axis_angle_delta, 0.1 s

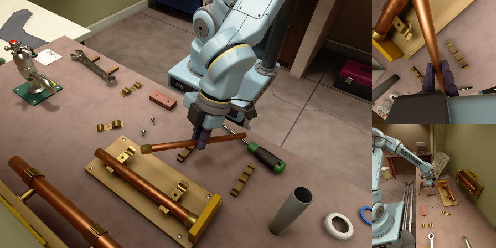R 481 231 87, 33 0 -94, -44 -88 -16, 14. Camera 783 394 530, -55 -37 -75, -59 81 3

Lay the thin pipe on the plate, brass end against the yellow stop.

position: 0.6 -0.5 0.0; rotation: -0.32 -0.07 0.94 9.0; gripper: 0.7
